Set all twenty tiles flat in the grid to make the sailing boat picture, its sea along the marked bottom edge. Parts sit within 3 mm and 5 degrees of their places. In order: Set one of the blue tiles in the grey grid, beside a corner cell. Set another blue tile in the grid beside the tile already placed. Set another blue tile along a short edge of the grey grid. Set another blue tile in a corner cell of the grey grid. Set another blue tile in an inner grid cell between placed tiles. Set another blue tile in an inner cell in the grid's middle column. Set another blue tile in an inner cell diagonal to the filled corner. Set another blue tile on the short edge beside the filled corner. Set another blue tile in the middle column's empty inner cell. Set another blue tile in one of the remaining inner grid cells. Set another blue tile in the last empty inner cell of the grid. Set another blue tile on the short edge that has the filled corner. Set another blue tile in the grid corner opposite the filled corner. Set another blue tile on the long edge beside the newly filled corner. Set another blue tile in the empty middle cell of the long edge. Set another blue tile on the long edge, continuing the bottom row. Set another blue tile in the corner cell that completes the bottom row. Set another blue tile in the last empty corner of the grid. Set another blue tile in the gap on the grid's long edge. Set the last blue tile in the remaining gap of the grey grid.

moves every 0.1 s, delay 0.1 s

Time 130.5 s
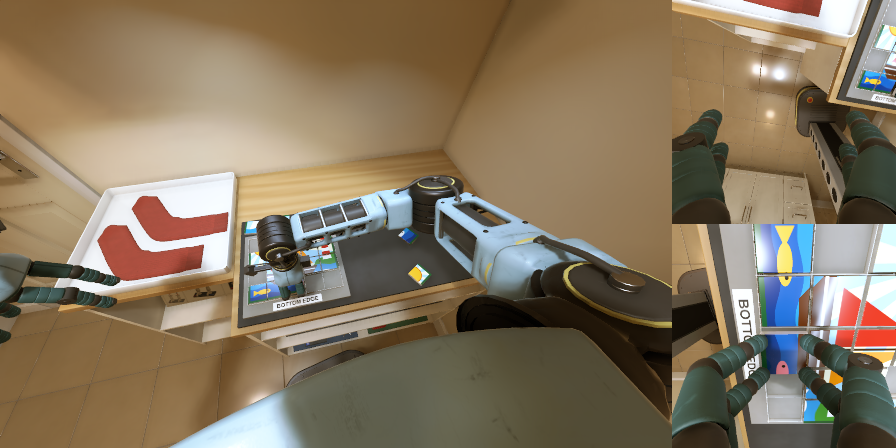C554 R471644306500600500479500598029t519477630i519523630m481523630r481478630e546581321 L394587275500600500593500537112t519566631i519434631m481434631r481566631e376548202

R501507500
R501506499
hold
hold
hold
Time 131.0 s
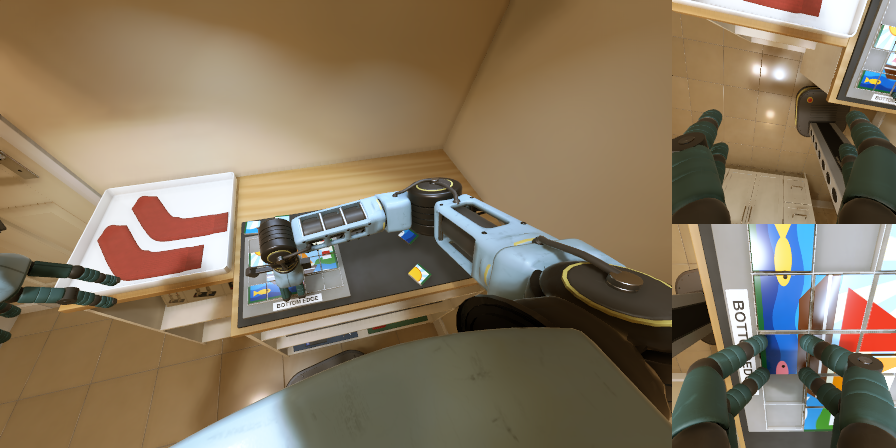C554 R471647306500600500479500598029t519477630i519522630m481522630r481477630e546582320 L394587275500600500593500537112t519566631i519434631m481434631r481566631e376548202

R501500500
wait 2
R501499499t500505499i500492498m500492498r500508498
R501497500t500497500i500501500m500501500r500499500
R502491500500501500500t500489501i500511501m500511501r500489501
R505485502500503500500t500486501i500515501m500515501r500486501
R517482509500511500500r500487501
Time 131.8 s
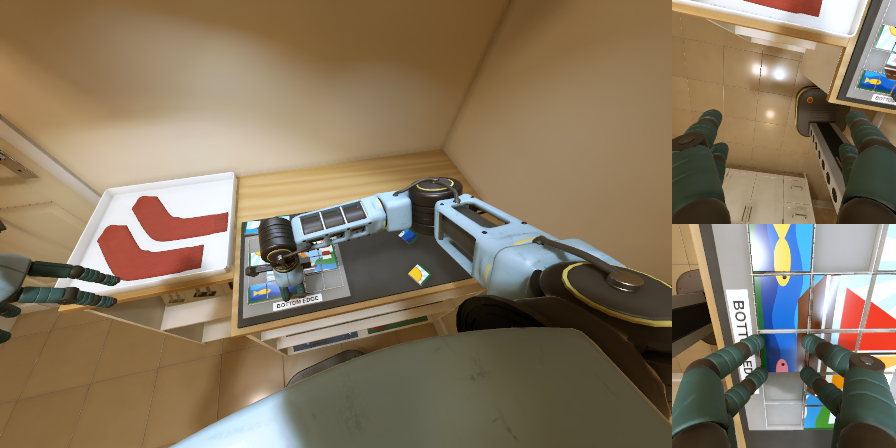C554 R472644306500600500480500598045t519468631i519530631m481530631r481470631e547581321 L394587275500600500593500537112t519566631i519434631m481434631r481566631e376548202

R531483519500520500500r500493500
R546487529500530500500m500503500
R558492537500538500500
R565496542500543499500
R569498544500546499500
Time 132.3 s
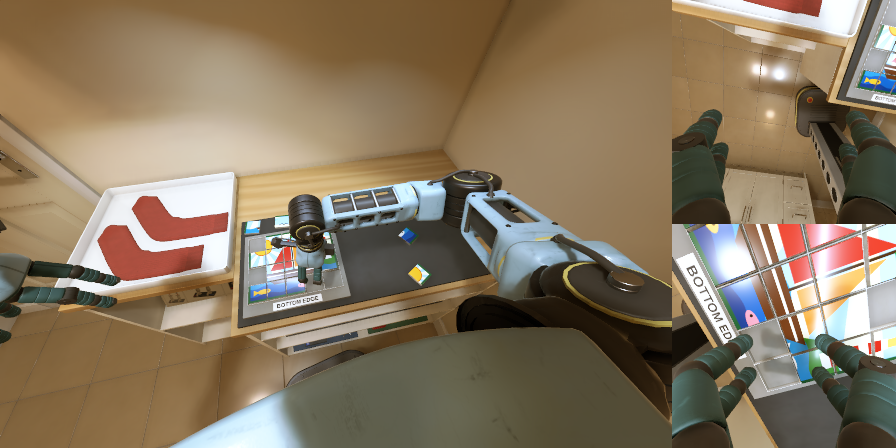C554 R490639319499600500523500597057t519463631i519537631m481537631r481463631e567578321 L394587275500600500593500537112t519566631i519434631m481434631r481566631e376548202

R570500544500546499500
R570500544500547499500
R570500544500547499500
R570499544500547499500
R570499545501546499500
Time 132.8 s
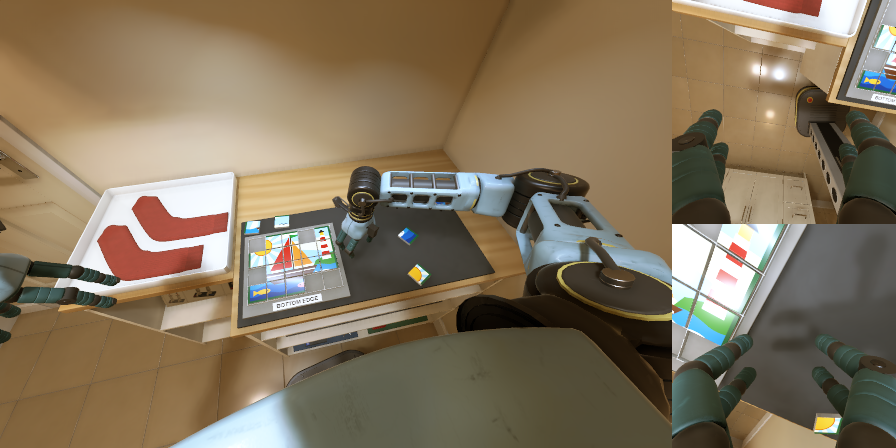C554 R519639338500600499580501559058t519463631i519537631m481537631r481463631e591571313 L394587275500600500593500537112t519566631i519434631m481434631r481566631e376548202

R569499544501546499500
R569500544501546499500
R569500544501547500500
R570499545501547500500
R570499544500547500500
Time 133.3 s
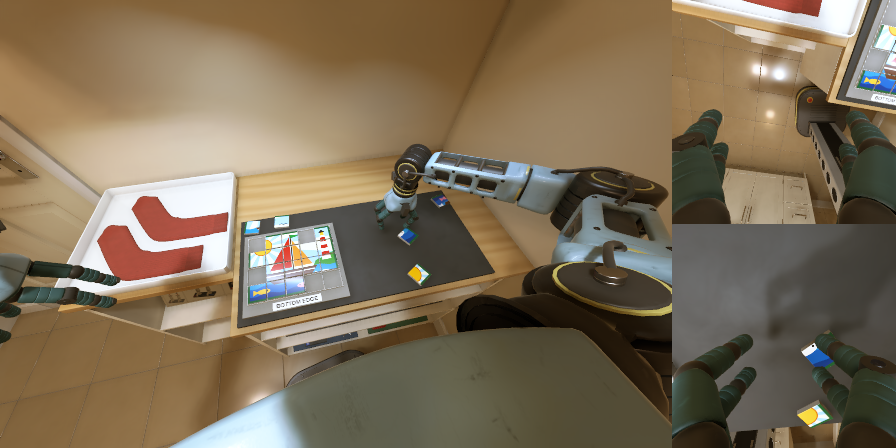C554 R551639359499600500599501487058t519463631i519537631m481537631r481463631e601565305 L394587275500600500593500537112t519566631i519434631m481434631r481566631e375548202

R570499544500546499500
R569500544500546499500
R568500544501546499500
R567502543501546499500
R560507539501541499500
